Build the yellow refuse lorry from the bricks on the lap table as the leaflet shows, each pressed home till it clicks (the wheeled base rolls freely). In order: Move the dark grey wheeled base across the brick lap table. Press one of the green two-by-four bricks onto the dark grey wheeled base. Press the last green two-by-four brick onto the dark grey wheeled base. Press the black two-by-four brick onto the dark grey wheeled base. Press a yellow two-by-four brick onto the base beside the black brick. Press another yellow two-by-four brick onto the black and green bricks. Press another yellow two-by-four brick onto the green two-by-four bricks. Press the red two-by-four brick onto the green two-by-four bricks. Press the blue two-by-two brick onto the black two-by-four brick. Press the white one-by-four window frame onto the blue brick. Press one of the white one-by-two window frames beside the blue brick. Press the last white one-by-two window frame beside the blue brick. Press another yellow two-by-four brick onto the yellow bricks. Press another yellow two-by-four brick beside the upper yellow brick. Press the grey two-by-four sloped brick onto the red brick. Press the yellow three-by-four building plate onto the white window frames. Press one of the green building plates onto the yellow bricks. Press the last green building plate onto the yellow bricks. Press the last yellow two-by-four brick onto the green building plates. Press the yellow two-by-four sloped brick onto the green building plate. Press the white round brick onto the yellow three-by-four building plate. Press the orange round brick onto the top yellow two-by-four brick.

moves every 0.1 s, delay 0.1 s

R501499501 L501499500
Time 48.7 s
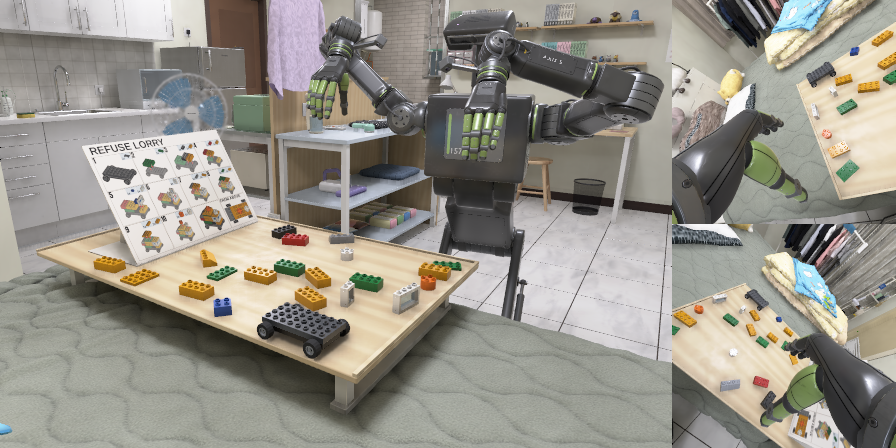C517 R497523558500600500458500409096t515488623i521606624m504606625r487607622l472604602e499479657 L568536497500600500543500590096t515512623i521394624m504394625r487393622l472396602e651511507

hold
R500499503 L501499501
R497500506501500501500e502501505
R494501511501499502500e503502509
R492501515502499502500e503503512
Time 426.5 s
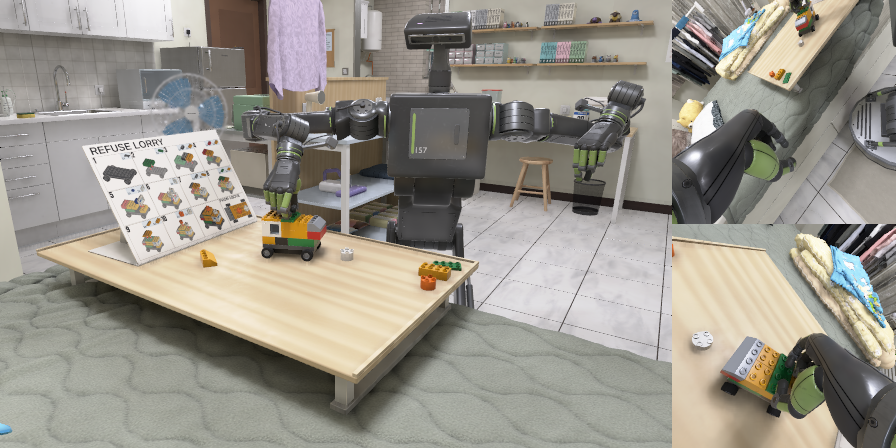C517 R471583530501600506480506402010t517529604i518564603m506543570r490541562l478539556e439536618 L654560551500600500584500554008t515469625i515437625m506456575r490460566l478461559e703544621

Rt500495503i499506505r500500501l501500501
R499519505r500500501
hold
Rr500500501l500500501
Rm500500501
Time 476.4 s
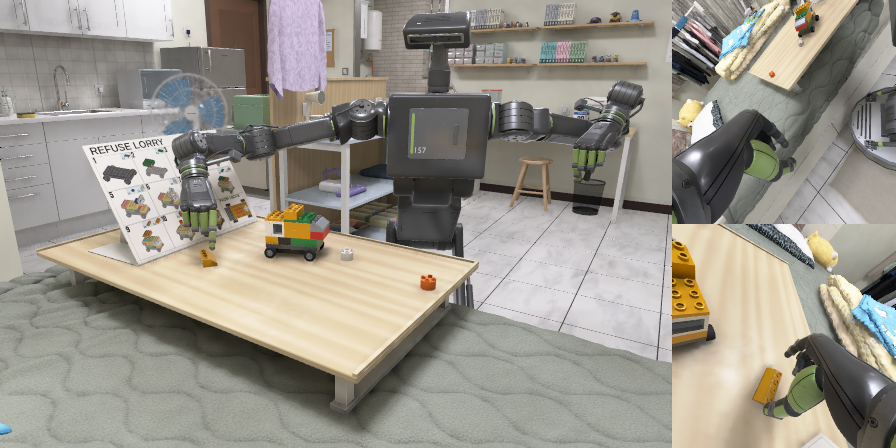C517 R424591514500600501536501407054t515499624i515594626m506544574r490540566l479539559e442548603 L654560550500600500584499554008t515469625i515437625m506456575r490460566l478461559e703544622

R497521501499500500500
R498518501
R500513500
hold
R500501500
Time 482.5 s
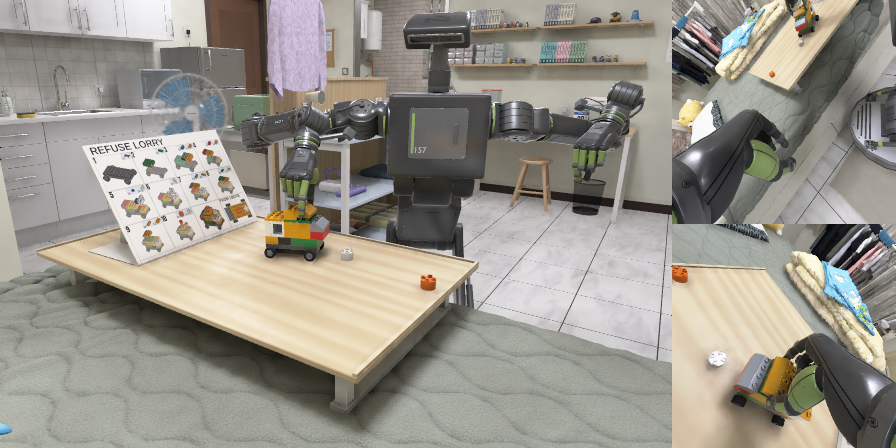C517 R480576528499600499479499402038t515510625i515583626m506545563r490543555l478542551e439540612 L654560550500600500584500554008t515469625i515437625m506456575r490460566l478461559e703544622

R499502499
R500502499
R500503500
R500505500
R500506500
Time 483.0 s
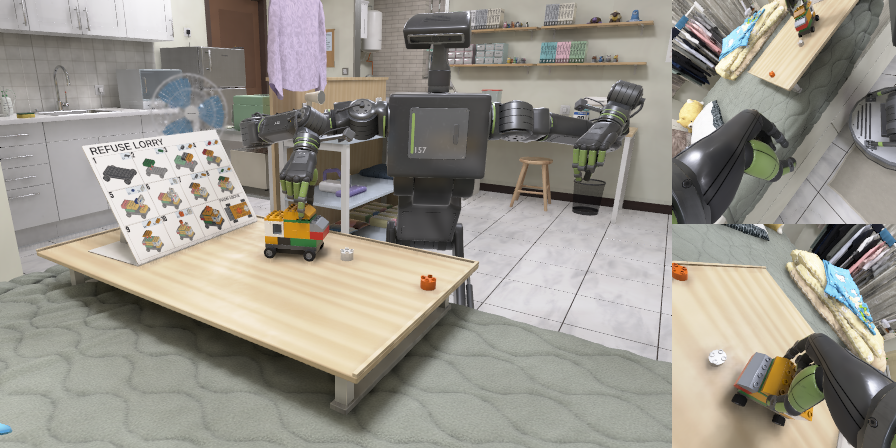C517 R480577528499600500479500402038t515510625i515582626m506545563r490543555l478542551e439541612 L654560551500600500584500554008t515469625i515437625m506456575r490460566l478461559e703544622

R500508500
R500508500
hold
hold
R499508501
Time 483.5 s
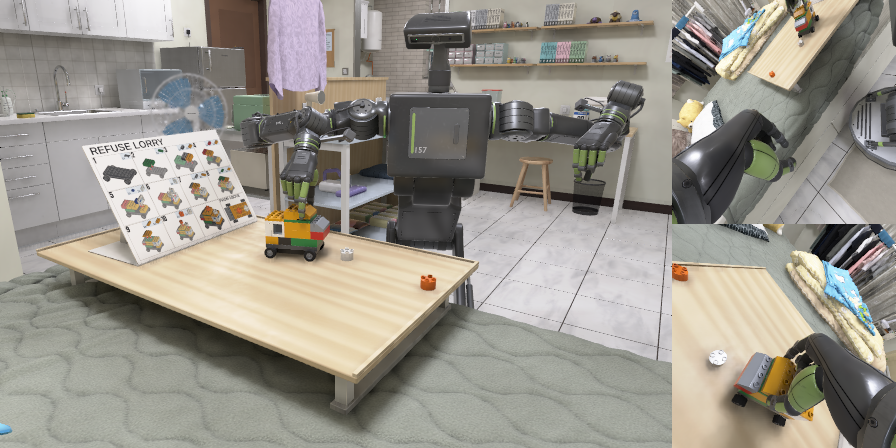C517 R480577528499600499479499402038t515510625i515582625m506545563r490543555l478542551e439541612 L654560551500600500584500554008t515469625i515437625m506456575r490460566l478461559e703544622

hold
hold
hold
R499504500500500500500t501515499i501485499 L494490494500504500500
R499500500t500499500i500499500 L488482487500508500500
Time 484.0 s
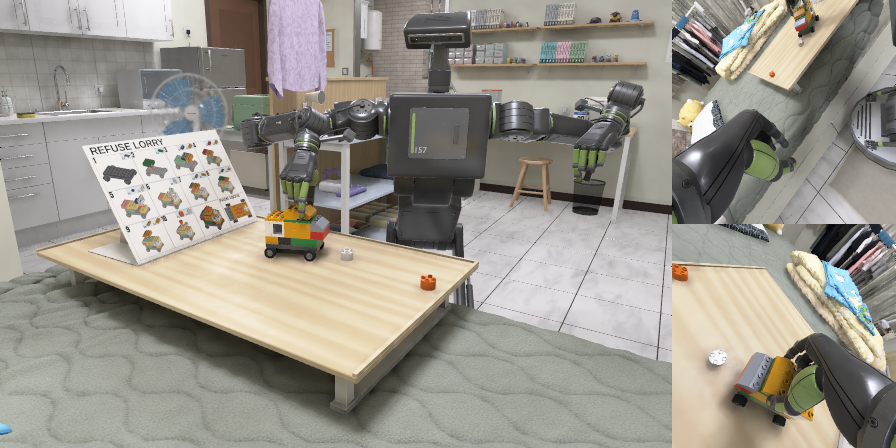C517 R480577528499600499479499402038t515510625i515583625m506545563r490543555l478542551e439541613 L654560550500600500585500553008t515469625i515437625m506456575r490460566l478461559e703544622

R499500500t500498500i500502500 L481485479500513500500
R499500500t500496500i500503500 L476492475500517500500
Rt500492500i500508500m500499503r500499502l500499501 L475498473500519500500
Rm500499506r500496504l501497503 L475501472500519500500
Rt500496500i500504500m500500506r500499505l500499504 L475503473500518500500
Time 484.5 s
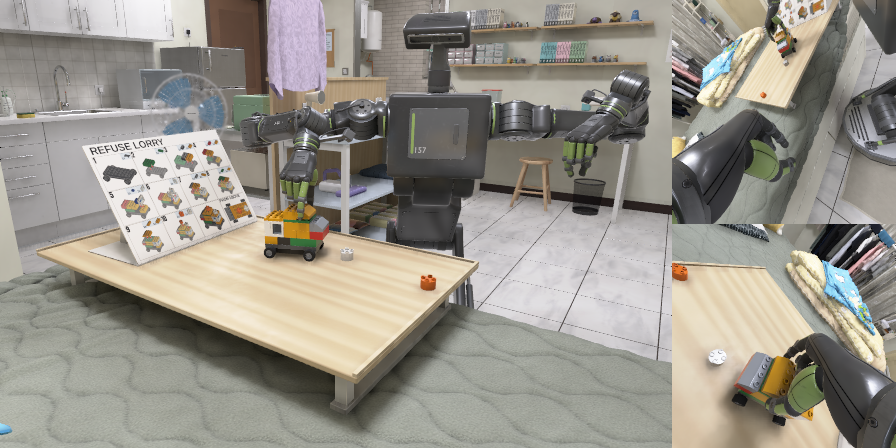C517 R480577528499600499479499402049t515503625i515590626m506544565r490542557l478541551e439540613 L642555538501600500597499526008t515469625i515437625m506456575r490460566l478461559e706535601

R500498500m500500506r500499503l500499503 L475503473500518500500
R500487500m500500505r500501505l501499506 L475503474500519500500
R500475501500498500500 L474503473499519501500
R499469510500493500500m500500502 L475503473499519501500
R499469521500488500500t500505500i500495500r500499503 L475503474500518500500e477487455
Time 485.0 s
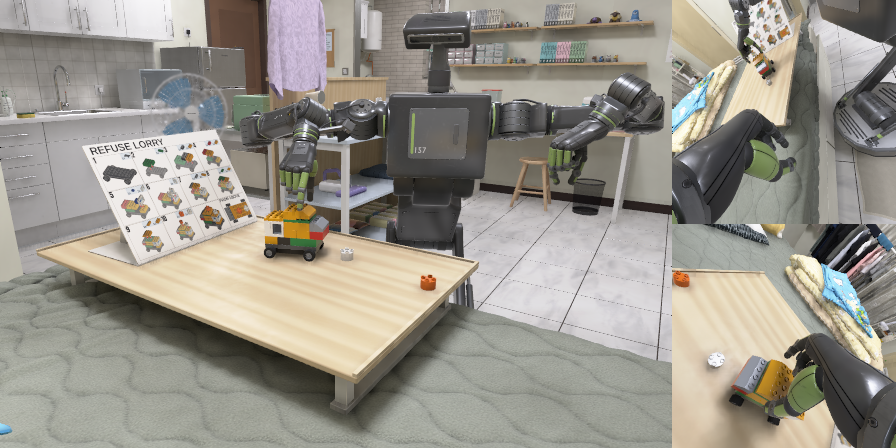C517 R480570529499600499482499402052t515501625i515592626m506544573r490541564l479539559e439539612 L628557523500600500600500490008t515469625i515437625m506456575r490460566l478461559e700525574

R499476528500485500500t500511500i500489500r500499502 L475502475500518500500e474487457
R499486531500483500500i500489500 L476501475499519500500
R499492532501482500500t500510500i500489500 L475502474499519500500
R499494531501482500500t500510500i500489500e511471545 L475502474500519500500
R500495530500482499500t500509500i500488500 L476503473500518500500
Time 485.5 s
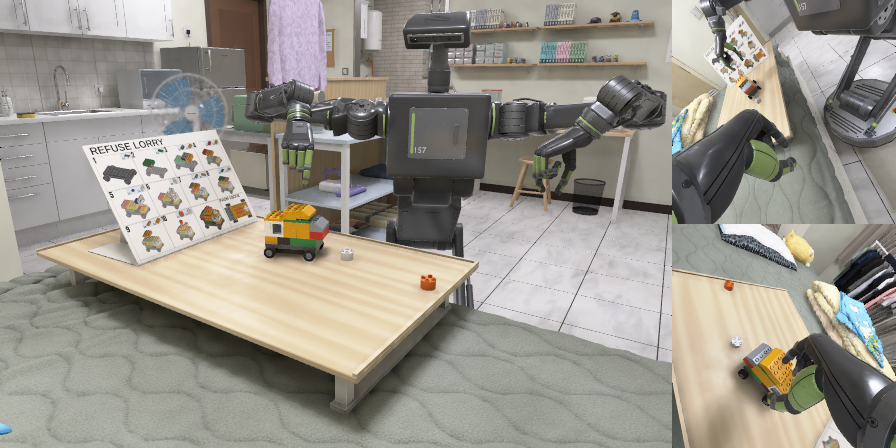C517 R479561544499600499512499401032t515514625i515578626m506544574r490540566l479539559e440524633 L614558509500600500589500455008t515469625i515437625m506456575r490460566l478461559e685520551

R500495531500482499500t500509500i500487500 L476504473499518500500
R499495532501482500500t500510500i500494500 L476508475499518500500e457500469
R499495532501482500500t500511500i500494500 L478513478500517500500e459500476
R499496531501481499500t500508498i501489497r500500499 L485516484500512500500e469504483
R499497531501481499500t500504500i500497500r499500500 L492516490499507500500
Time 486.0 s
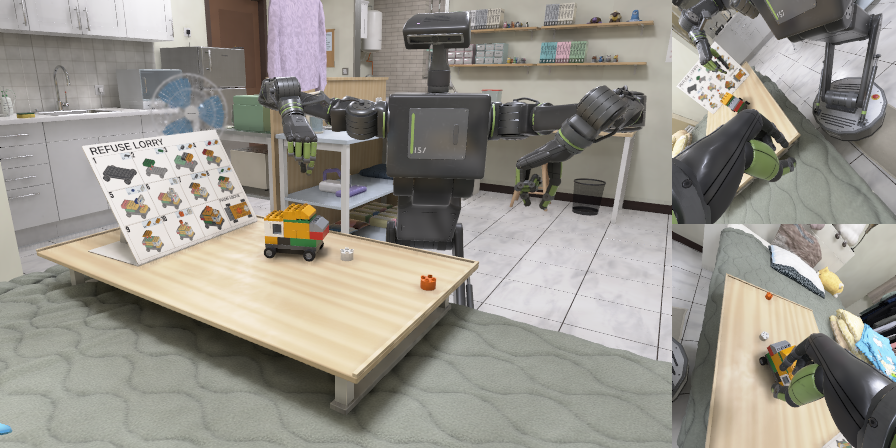C517 R479558561499600499544499410009t515529625i515564626m506544574r490540566l479539559e449515653 L601563495500600501570501428008t515469625i515437625m506456575r490460566l478461559e662520533

R500501530501483500500t500508498i501491498m500500499r500500499 L497510496499503500500
R500506527501485500500t502517494i503485494m500500497r500500497l500500498
R500511520501489500500t500499500i500503500m500500501r500500501l500501500
R500513512501493500500l500500501
R501509505i498509503m500500502r500500502
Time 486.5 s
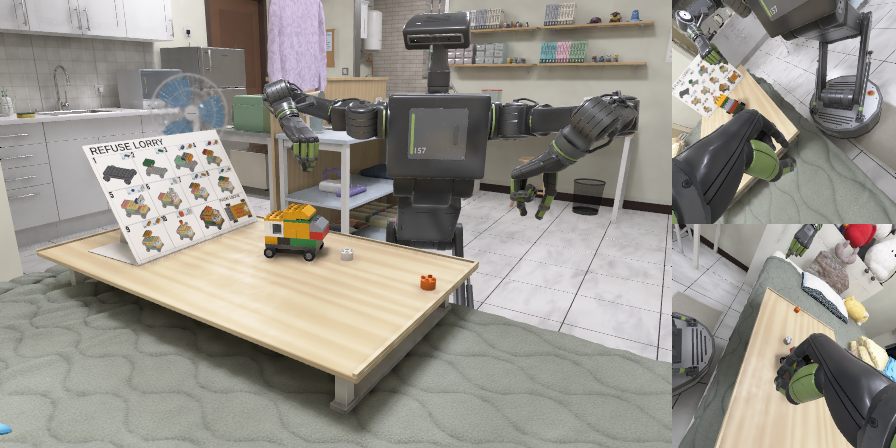C517 R478561574500600499566499425000t516537623i517555623m506544573r490540565l479539559e455517664 L599567494500600500567500426008t515469625i515437625m506456575r490460566l478461559e657522531

hold
hold
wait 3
R501499501 L502500500
L503500500
hold
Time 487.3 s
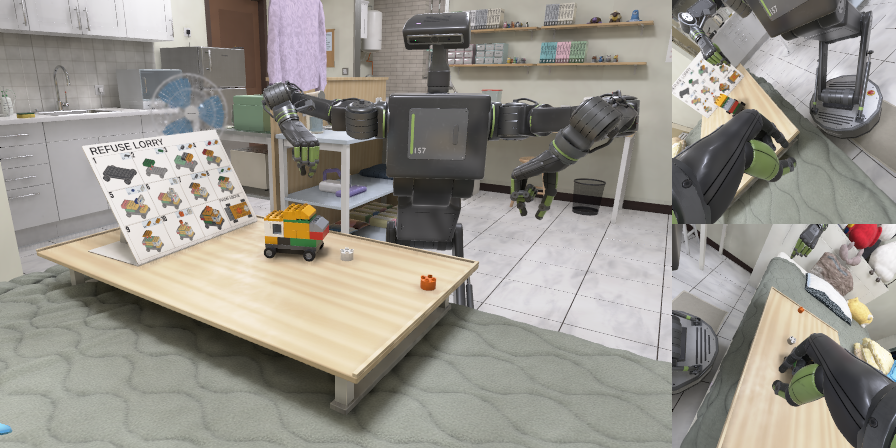C517 R478563575500600500567500426005t515532624i515561626m506544574r490540566l479539560e455517665 L599567493500600500567500426008t515469625i515437625m506456575r490460566l478461559e657522531

hold
hold
B500500498
B500500492
B500499482
R501499501 B500499472
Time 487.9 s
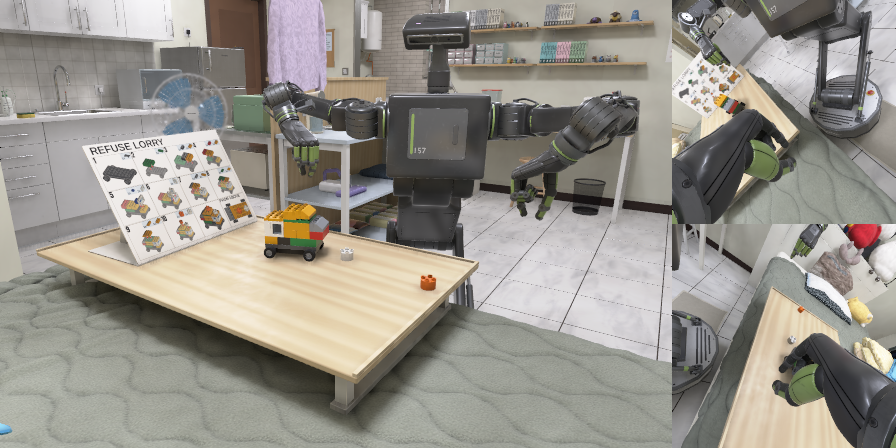C517 R478563576500600500567500425005t515532624i515561626m506544574r490540566l479539560e456517666 L598567493500600500566500425008t515469625i515437625m506456575r490460566l478461559e657523530

B501499463
B501499454
B500498446
B500498438
B501497432
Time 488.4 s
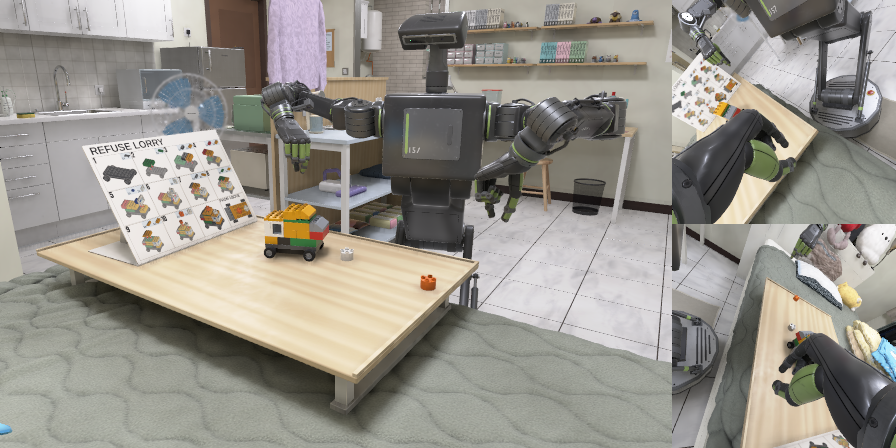C517 R472563591500600500554500416005t515532624i515561626m506544574r490540566l479539560e463517684 L578567491500600500554500416008t515469625i515437625m506456575r490460566l478461559e641523518

B501497428
B500497425
B500498422
B501498421
B501497421
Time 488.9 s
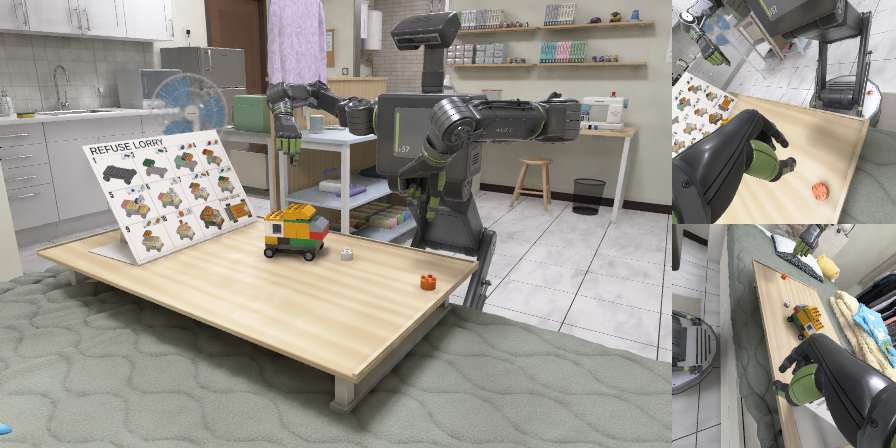C517 R466563621500600500529500404005t515532624i515561626m506544574r490540566l479539560e484517712 L540567495500600500529500404008t515469625i515437625m506456575r490460566l478461559e608523504

B500497422
B500498425
B501498429
B501498435
B500498442
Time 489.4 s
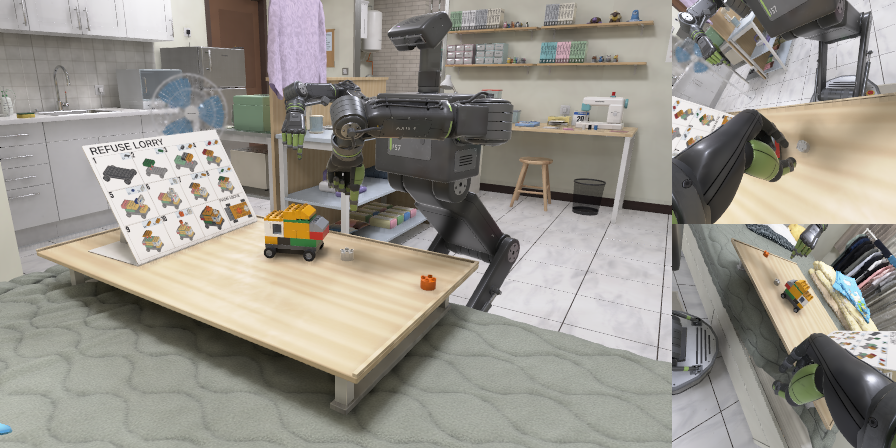C517 R469563652500600499500499400005t515532624i515561626m506544574r490540566l479539560e513517734 L503567510500600500500500400008t515469625i515437625m506456575r490460566l478461559e572523499

B500498448
B501498456
B501499466
B500499475
B500499485
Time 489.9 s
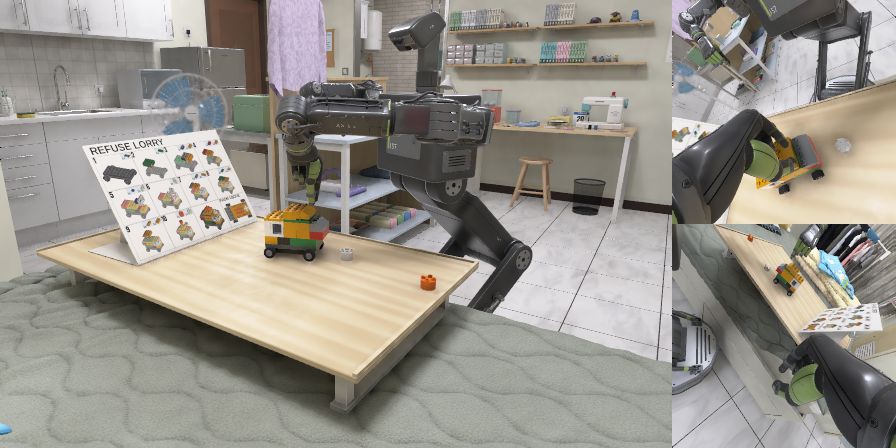C517 R475563671500600499482499402005t515532624i515561626m506544574r490540566l479539560e534517743 L483567525500600500481500402008t515469625i515437625m506456575r490460566l478461559e548523501

hold
hold
R500498498 L500499500 B500500500
R500490491499500500500 L498497503
R498483481498500499500 L495496507500501500500
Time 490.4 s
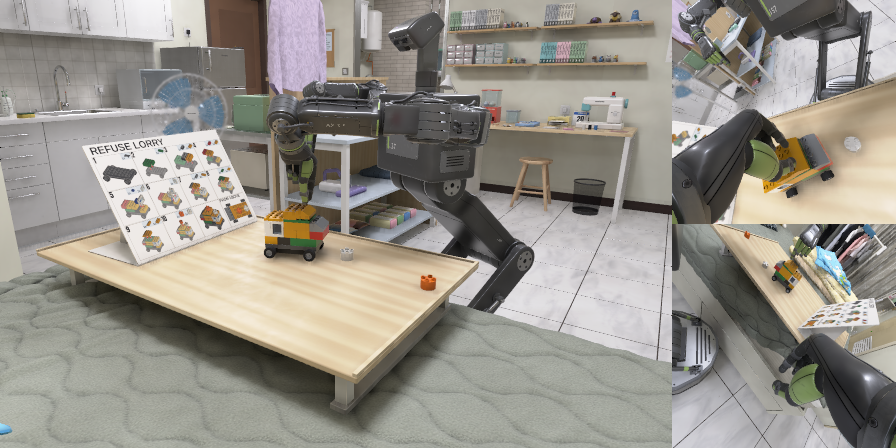C517 R477563673500600500479500402005t515532624i515561626m506544574r490540566l479539560e536517744 L480567527500600500478500402008t515469625i515437625m506456575r490460566l478461559e545523502

R496485468497500498500 L494498508
R494490456496499497500 L495501506
R493496449495499497500
R493500448495500497500 L500500500
R494501449494500497500
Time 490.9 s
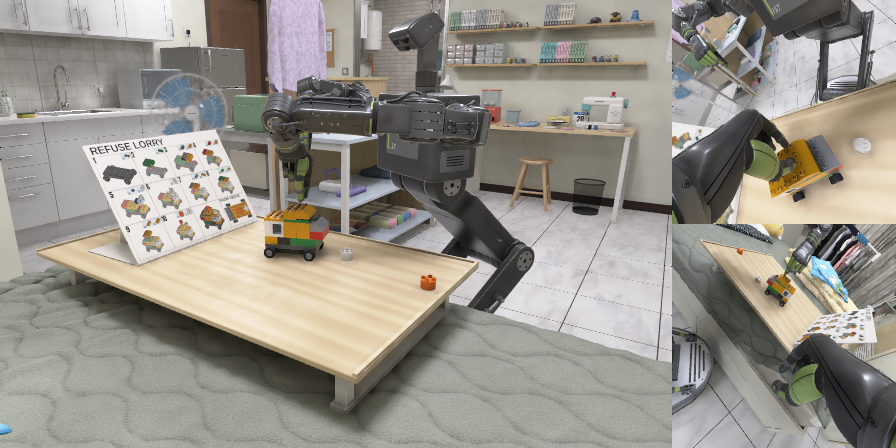C517 R474557654504600494480495402005t515532624i515561626m506544574r490540566l479539560e516520742 L478566531500600500478500403008t515469625i515437625m506456575r490460566l478461559e542522504

R494501449494499497500
R494501449495499497500
R494501449495500497500
R494501449494500497500
R494501449494500497500e462521457
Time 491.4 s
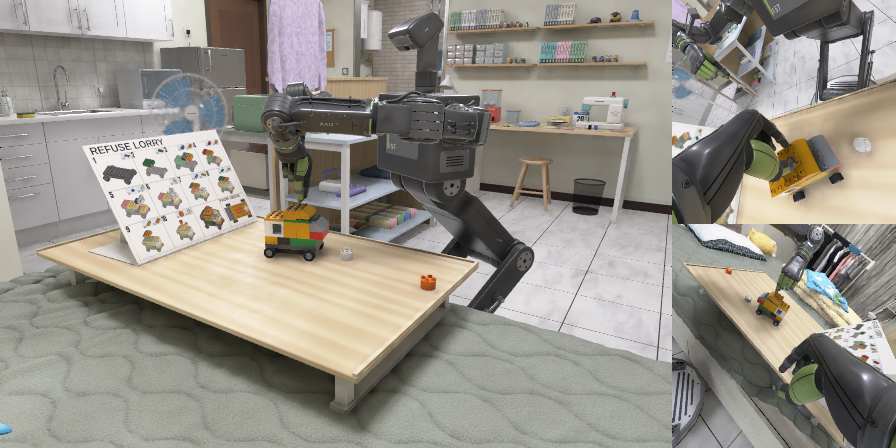C517 R470558626511598484481487403005t515532624i515561626m506544574r490540566l479539560e483537727 L478566531500600500478500403008t515469625i515437625m506456575r490460566l478461559e542522504

R494501450495499497500e467517456
R494501450495499498500e472516456
R494502450494500498500e477513455
R494502450494500497500
R494502450495499497500
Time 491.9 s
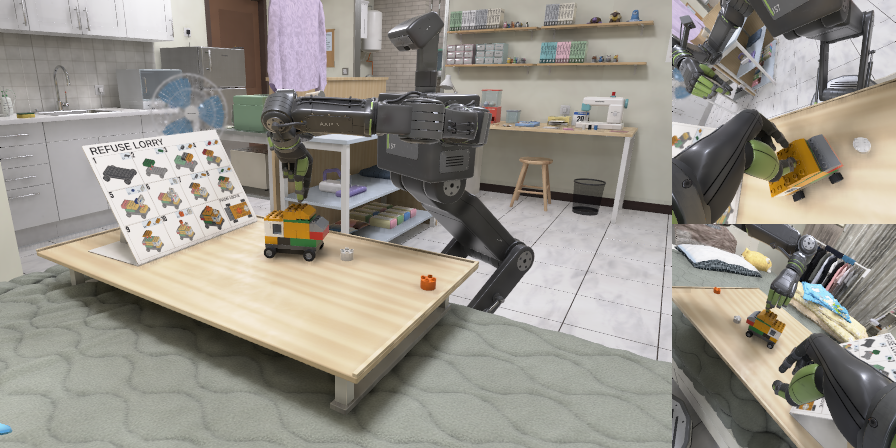C517 R466559597518595475481479404005t515532624i515561626m506544574r490540566l479539560e466547702 L478566530500600500478500403008t515469625i515437625m506456575r490460566l478461559e542522504

R493502450495499497500
R493502450494500498500
R493502450494500498500
R493502450495500497500
R493503451495500497500
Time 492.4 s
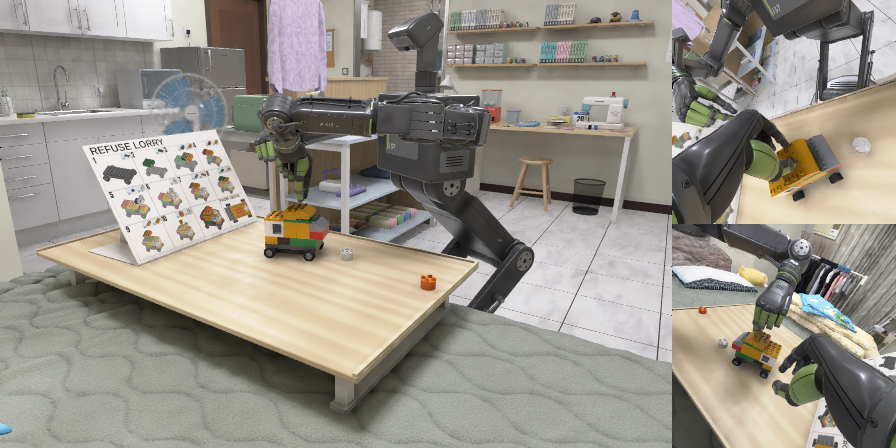C517 R462561569524591467481471406005t515532624i515561626m506544574r490540566l479539560e459553677 L478566530500600500478500403008t515469625i515437625m506456575r490460566l478461559e542522503

R493503451494500498500
R493504451494500498500
R493509455495499497500
R493514461495500498500
R495516473496500499500
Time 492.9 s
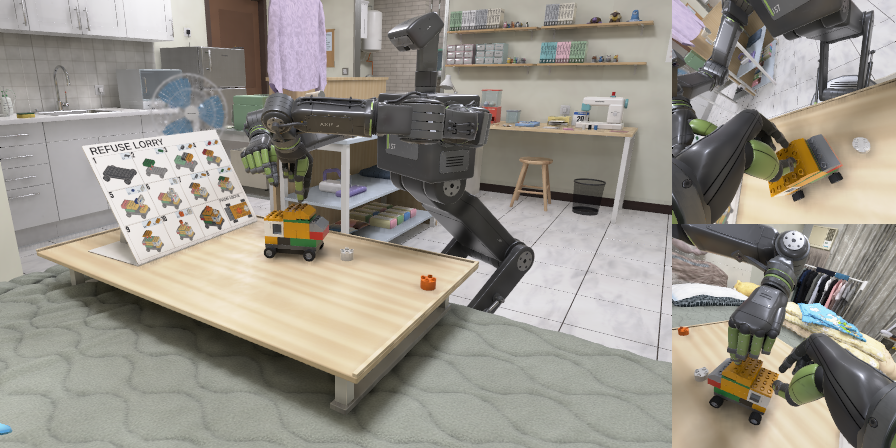C517 R459563541531586459480464409005t515532624i515561626m506544574r490540566l479539560e460556653 L478566530500600500478500403008t515469625i515437625m506456575r490460566l478461559e542522503

R497515486
R498509496
R499502500
hold
hold
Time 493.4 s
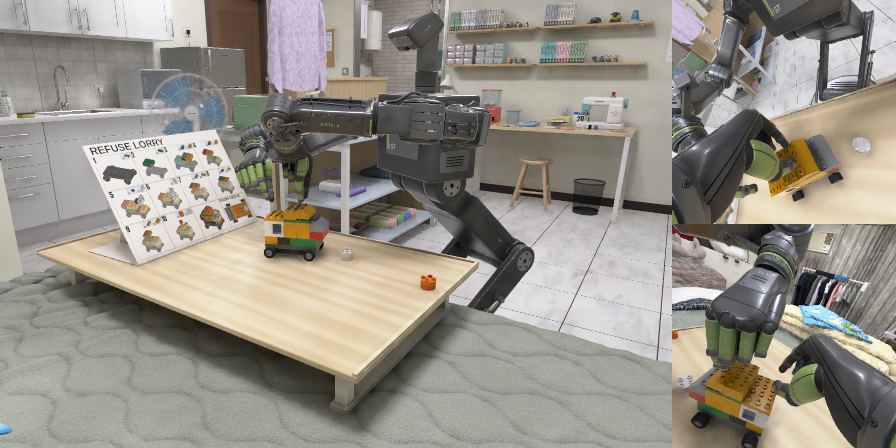C517 R457570532532584456480461410005t515532624i515561626m506544574r490540566l479539560e463559645 L478566530500600500478500403008t515469625i515437625m506456575r490460566l478461559e542522503

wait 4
R500499502
R500499503 L500499503
hold
hold
hold
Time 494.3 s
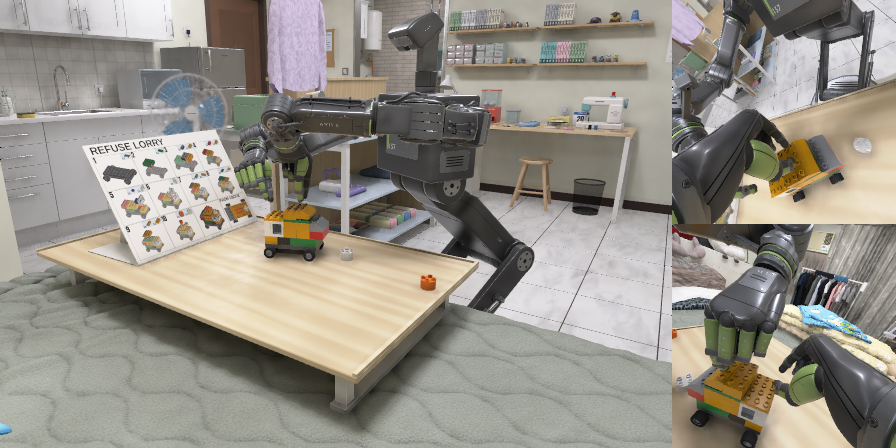C517 R457570533531584456480461410005t515532624i515561626m506544574r490540566l479539560e463559646 L478566531500600500478500403008t515469625i515437625m506456575r490460566l478461559e542522504

R506507495 L505501497500501501500
R510516491499500499500e504506494 L508502494
R508518493e505508496 L506502496
R503515497
R501508500
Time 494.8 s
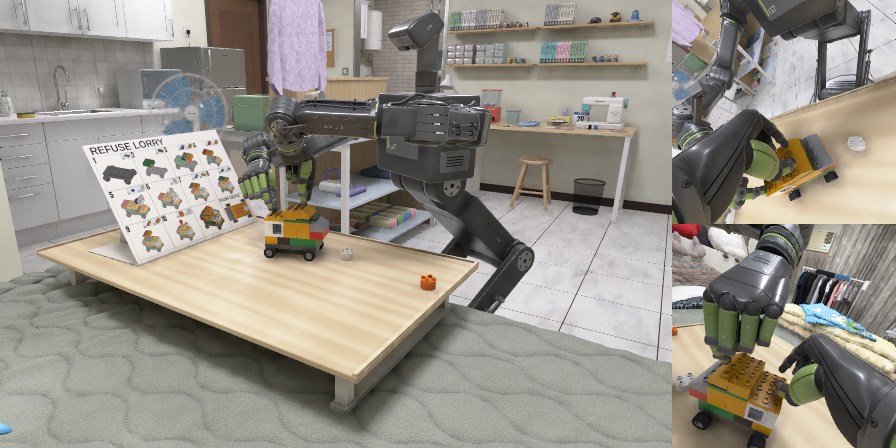C517 R460576530532584456479461410005t515532624i515561626m506544574r490540566l479539560e465562645 L480568529499600500477500403008t515469625i515437625m506456575r490460566l478461559e544523502

R501503502
Rt498497501
Rt498496502
Rt497495502
Rt497494502
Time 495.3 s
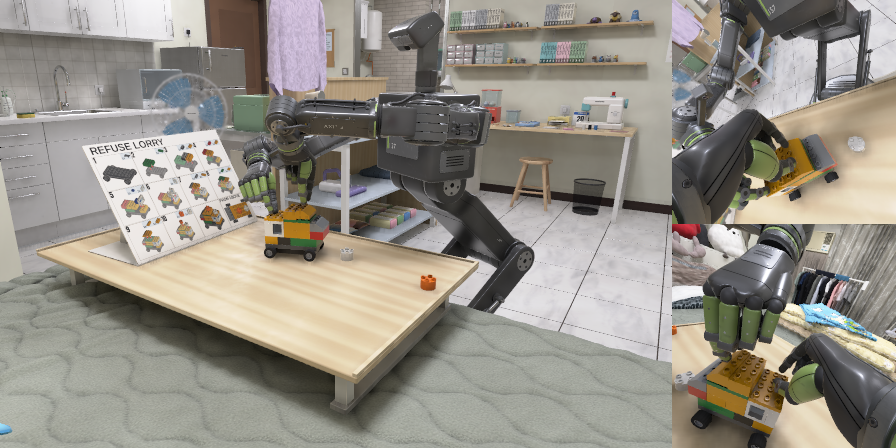C517 R460577530532583455479460411002t517535624i515561626m506544574r490540566l479539560e465563644 L480568529499600500477500403008t515469625i515437625m506456575r490460566l478461559e544523502

hold
Rt496493501
Rt496492501
hold
Rt496491501 L501500500
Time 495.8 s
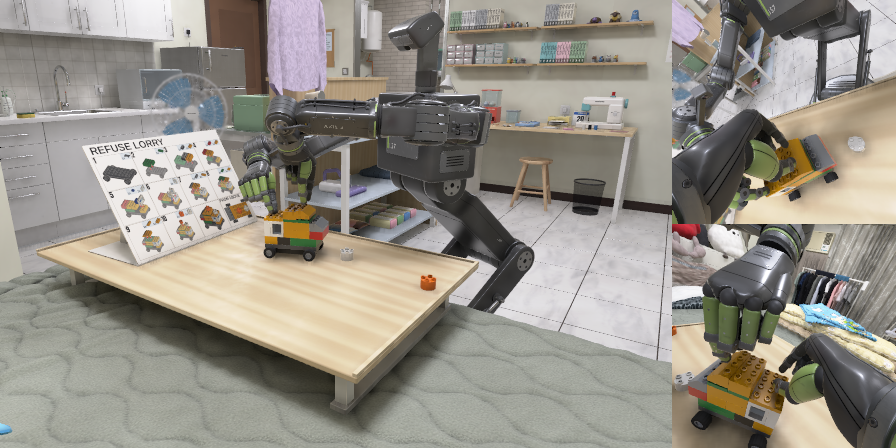C517 R460577529532583455479460411003t516535624i515561626m506544574r490540566l479539560e465563644 L480568529499600500477500403008t515469625i515437625m506456575r490460566l478461559e544523502

hold
Rt497491502
Rt497490502
hold
hold
Rt497489502
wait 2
Rt497488502
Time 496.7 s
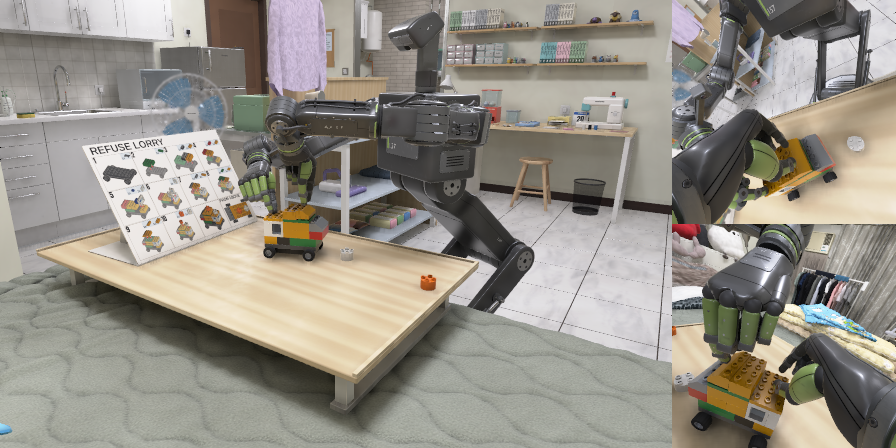C517 R460576529532583455479460411004t515533624i515561626m506544574r490540566l479539560e465563644 L480568529499600500477500403008t515469625i515437625m506456575r490460566l478461559e544523502

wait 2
L499502502
Rt498488502 L498505502500500499500
Rt498487502 L498507501
L499506501
L500505500
Rt497487501 L501507500
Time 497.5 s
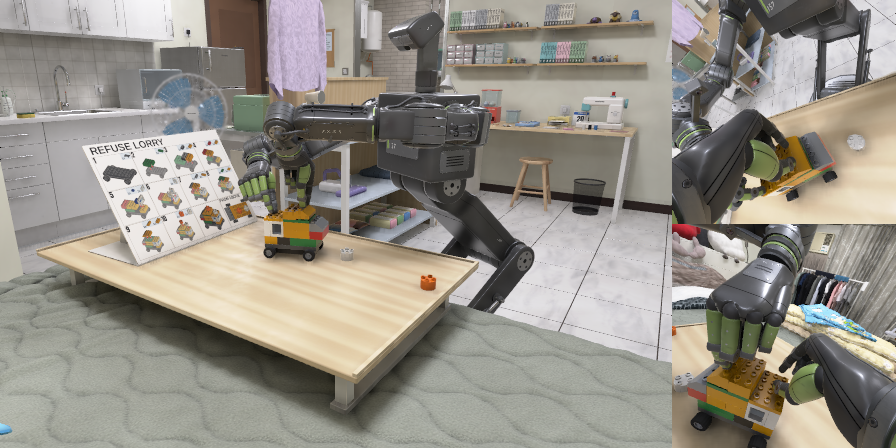C517 R460576529532583455479460411005t515533624i515561626m506544574r490540566l479539560e465563644 L479570529500600500477500403007t515469625i515437625m506456575r490460566l478461559e543524503

R501505502 L501510499
R501506502 L500512499
L500514499
R500506501 L500516498t499502500
R500506501t498486503 L500515498
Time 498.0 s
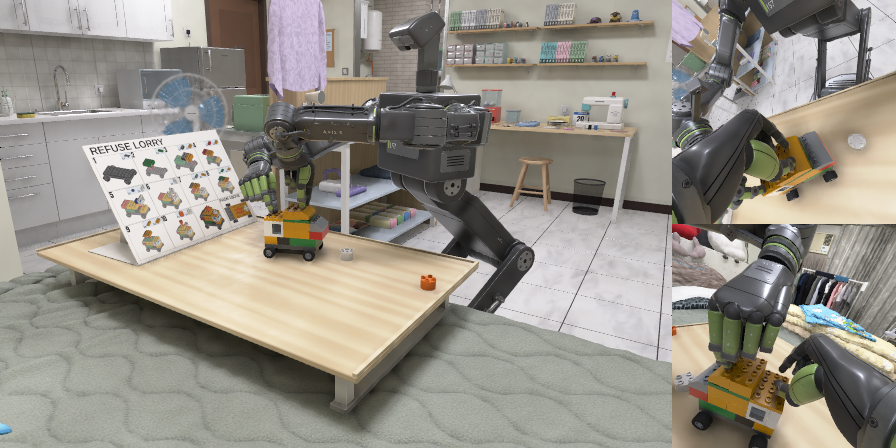C517 R460577529532583455479460411004t515533623i515561626m506544574r490540566l479539560e465563644 L479571529499600501477500403007t515469624i515437625m506456575r490460566l478461559e543525503

Rt498486503 L501515498
Rt498485503 L501516498i500499501
R501507501 L500517497
Rt498484502 L500517497498500499500i500498501
L500517498496500499500
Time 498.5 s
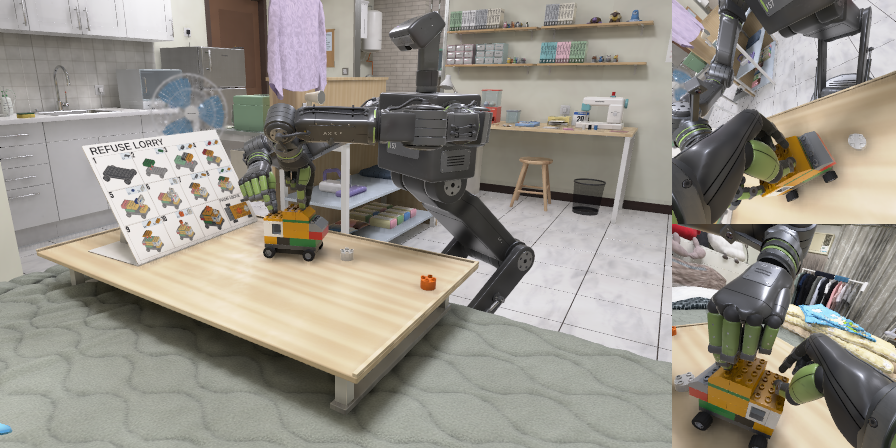C517 R460576530532583455479460411004t515534624i515561626m506544574r490540566l479539560e465563644 L479571529499600501477501403007t515469624i515438625m506456575r490460566l478461559e543526503

L500517498495500500500
L500517497495500500500i499497501
Rt499483503
Rt499482503 Li499495502
hold
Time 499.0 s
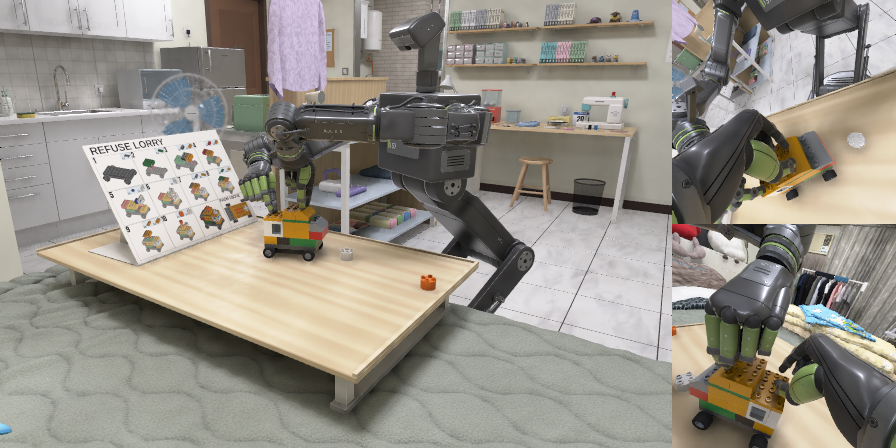C517 R460577530532583455479459411004t515534624i515561626m506544574r490540566l479539560e465563644 L479571529498600498476497403008t515470624i516439624m506456575r490460566l478461559e543525503

Rt499481502 Li499494502
L500517496t499500500
Rt499481502 Li499493502e500500500
Rt499481502
Rt499481502 Lt498499500
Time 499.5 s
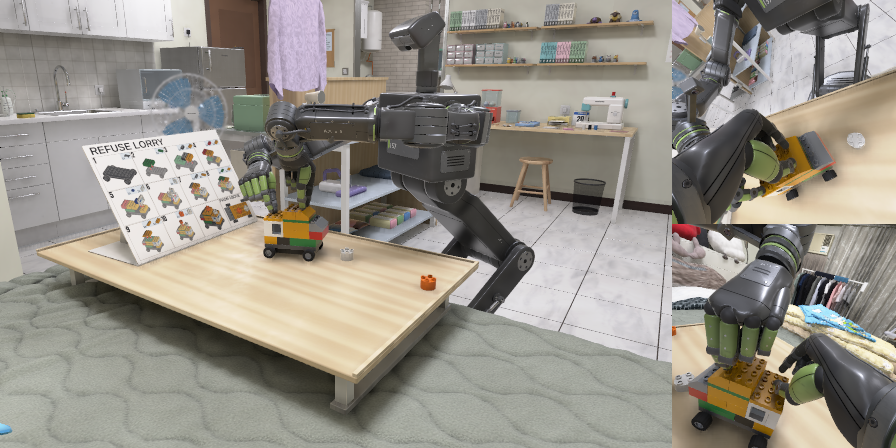C517 R460576530532583455479459411004t515533624i515561626m506544574r490540566l479539560e465563644 L479571529498600498476498403008t515470624i516439625m506456575r490460566l478461559e543524503

Rt499480502 Li498492502
hold
hold
Lt499500500i498492502
R501508501t499480503 L500518497i498491502
L500519497
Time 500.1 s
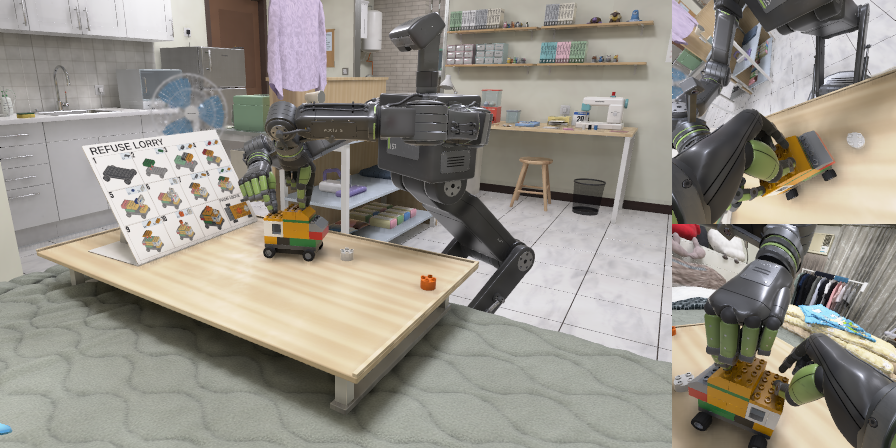C517 R460576529532583455479459411005t515533624i515561626m506544574r490540566l479539560e465563644 L479571529498600498476498403007t515469624i515438625m506456575r490460566l478461559e543524503

L500520496i498491503
Rt499480502 Li498490503
hold
Li498489502
hold
Li498489502
